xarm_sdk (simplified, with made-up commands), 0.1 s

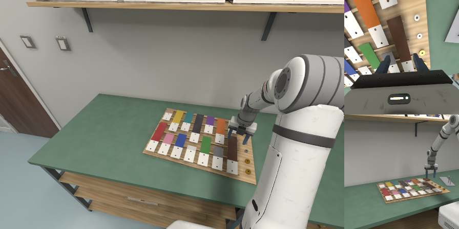R 553 -59 112, 0 0 -100, -31 -95 0, 64. Base. Camera 7 167 698, 75 15 -65, 19 -98 0
arm.set_servo_cartesian([553.1, -59.1, 112.1, 179.9, 0.0, -17.8])
arm.set_gripper_position(494)
base.move(0.0, 0.0, 0.0)

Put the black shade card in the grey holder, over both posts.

arm.set_servo_cartesian([567.4, 2.8, 108.9, 180.5, -0.2, -13.8])
